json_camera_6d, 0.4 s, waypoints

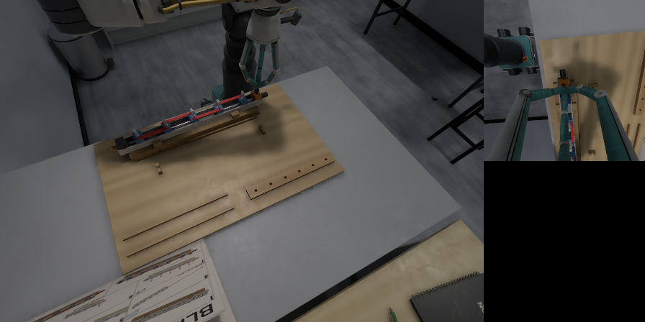R 46 -227 692, -3 49 87, -15 86 -49, 0, tips 0 -6 200, 6 3 200, -5 3 200. Base. Camera 607, 3 -49 -87
{"arm": {"position": [0.046, -0.227, 0.692], "rotation": [0.988, 0.150, -0.048, -0.154, 0.861, -0.486], "gripper": 0.000, "thumb": [0.000, -0.006, 0.200], "index": [0.006, 0.003, 0.200], "middle": [-0.005, 0.003, 0.200]}, "base": [0.000, 0.000, 0.000]}

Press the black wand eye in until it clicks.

{"arm": {"position": [0.048, -0.225, 0.693], "rotation": [0.952, 0.280, -0.124, -0.305, 0.827, -0.472], "gripper": 0.000, "thumb": [0.000, -0.002, 0.198], "index": [-0.001, 0.000, 0.197], "middle": [0.001, -0.001, 0.197]}, "base": [0.000, 0.000, 0.000]}
